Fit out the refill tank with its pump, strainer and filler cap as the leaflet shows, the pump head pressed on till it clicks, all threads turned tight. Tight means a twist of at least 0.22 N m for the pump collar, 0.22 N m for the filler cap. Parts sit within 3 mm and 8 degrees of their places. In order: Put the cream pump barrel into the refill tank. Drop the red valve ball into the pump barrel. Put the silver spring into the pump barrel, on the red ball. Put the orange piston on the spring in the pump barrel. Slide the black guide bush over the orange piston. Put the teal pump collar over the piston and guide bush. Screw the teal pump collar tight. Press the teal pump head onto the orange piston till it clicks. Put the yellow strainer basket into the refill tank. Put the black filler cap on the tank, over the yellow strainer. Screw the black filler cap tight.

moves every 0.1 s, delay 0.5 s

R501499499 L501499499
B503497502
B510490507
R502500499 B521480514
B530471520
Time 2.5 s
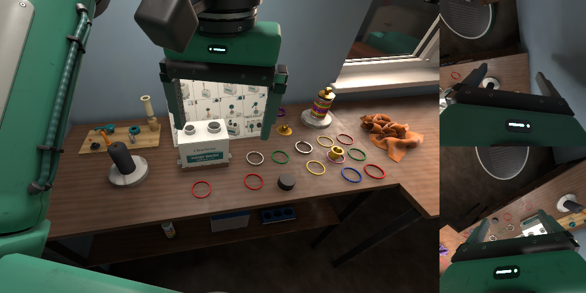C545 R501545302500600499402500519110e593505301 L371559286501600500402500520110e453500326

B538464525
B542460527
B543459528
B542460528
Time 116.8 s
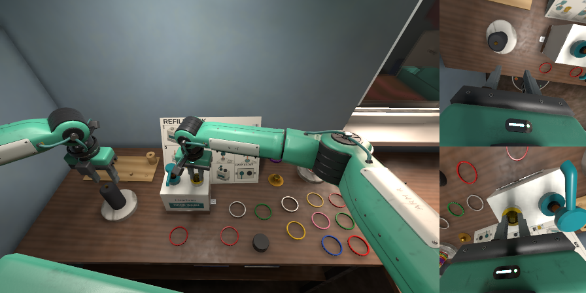C545 R479644352500600500402500519022e567578319 L413626339500600500600500495050e345561276

R521479485500498500540
R529497479500498500500
R535514475500498500500
R537524473
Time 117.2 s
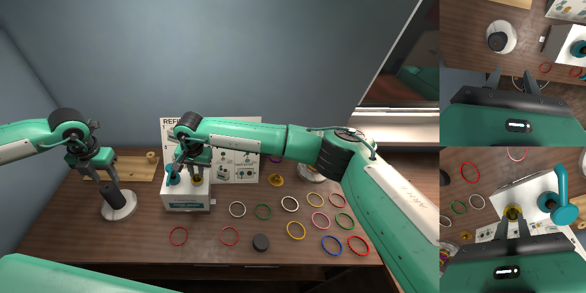C545 R480636352500600500402500518022e569573319 L413626339500600500600500495050e345561276

R537526473499498500500
R536527473
R536527473500498500500
R536528473500498500500
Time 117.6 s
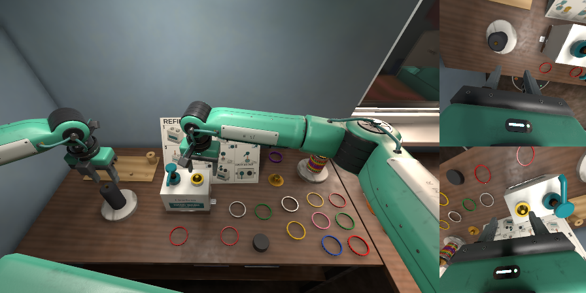C545 R490630345500600501401500516070e582572318 L413626339500600500600500495050e345561276

R536528473500498500500
R536528474500498500500
R536528474
R535529474499498499500
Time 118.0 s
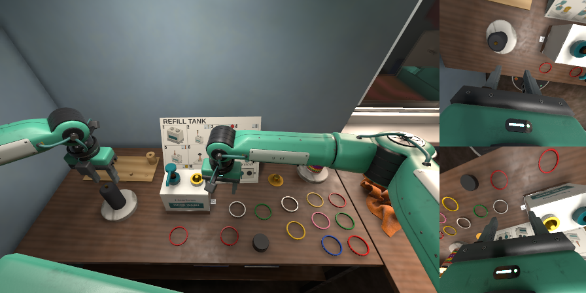C545 R505642333500600500401500513070e599578312 L413626339500600500600500495050e345561276

R534530475
R530530478500498500500
R525528482
R516522489
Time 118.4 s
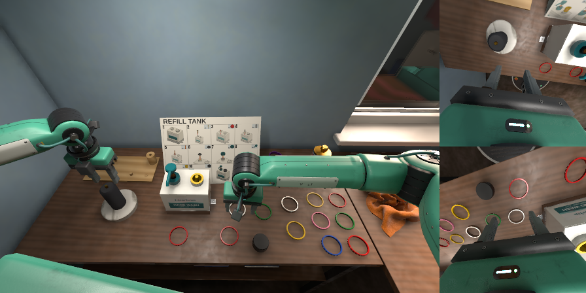C545 R521655322499600501401499510070e613583303 L413626339500600500600500495050e345561276

R507515494
R502507498
hold
R501499499
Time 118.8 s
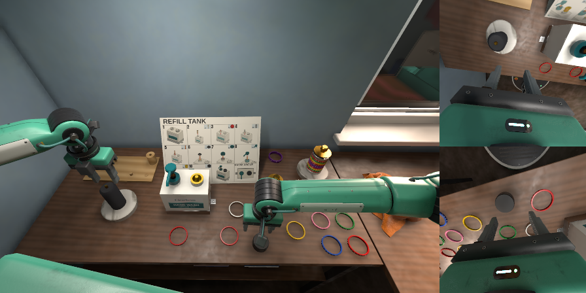C545 R534668312500600500400500507070e624588294 L413626339500600500600500495050e344561276

hold
R501500499
R500505499
R498511498
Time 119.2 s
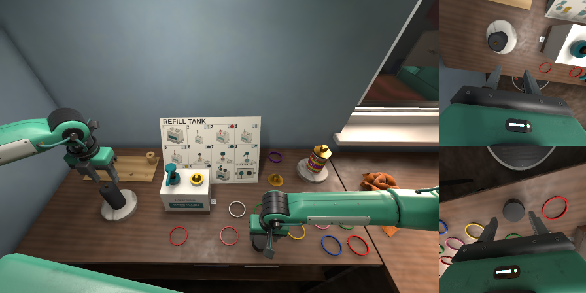C545 R537674310500600500400500507070e624590292 L413626339500600500600500495050e345561276

R498515498
R500516498
R501515499
R501512499
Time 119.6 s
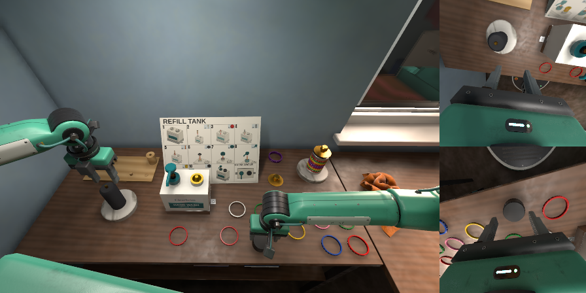C545 R537675310500600500400500507070e624591292 L413626339500600500600500495050e345561276

R501506499
hold
hold
R500499499500499500482
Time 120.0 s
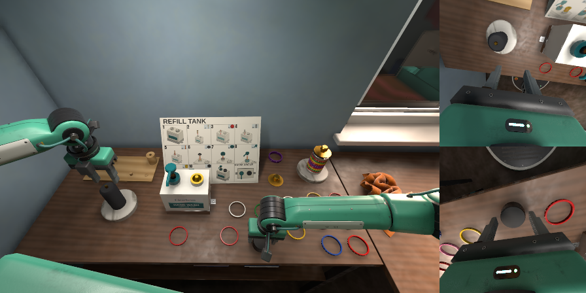C545 R536681310500600500400500507070e623595292 L413626339500600500600500495050e345561276

hold
hold
hold
hold
hold
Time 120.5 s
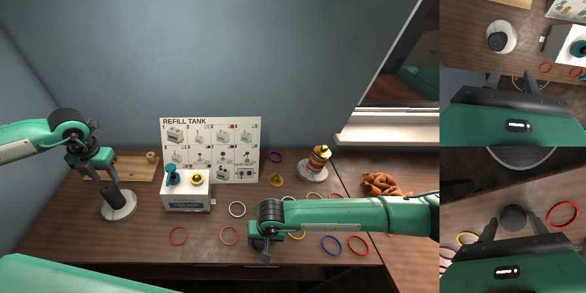C545 R536683310500600500400500507070e622596292 L413626339500600500600500495050e345561276

R501493499500499500500
R499485500500497500500
R493474505500492500500
R485466510500488500500
R477462516500485500500
R471463520500484500500
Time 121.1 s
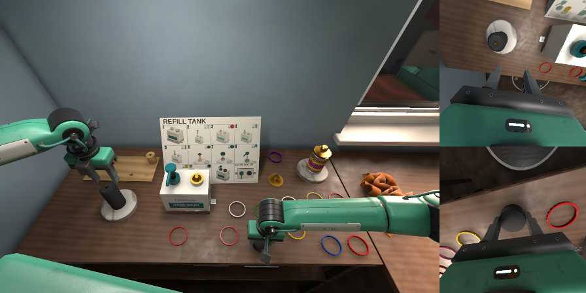C545 R536683310500600500400500506055e622595292 L413626339500600500600500495050e345561276

R468464523500483500500
R467465523500483500500
R467465524500484500500
R467465524500484501500
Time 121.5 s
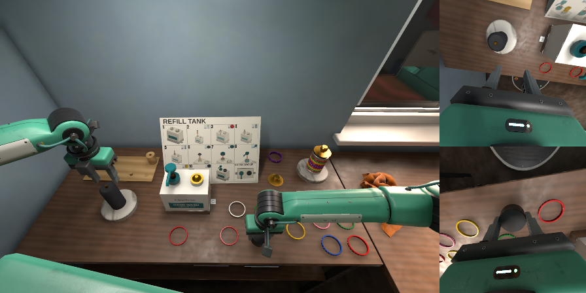C545 R532671313500600500400500493055e618587298 L413626339500600500600500495050e344561276

R467465523500483501500
R467466523501483500500
R466467524501484500500
R466468524500484500500
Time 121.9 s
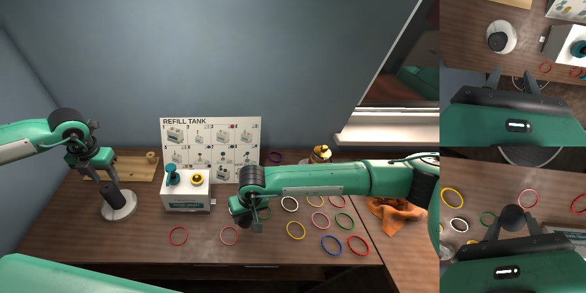C545 R518656324500600500405500468055e606578309 L413626339500600500600500495050e345561276

R465470525500483500500
R464473526500483500500
R466480525500485501500
R471488521501486500500
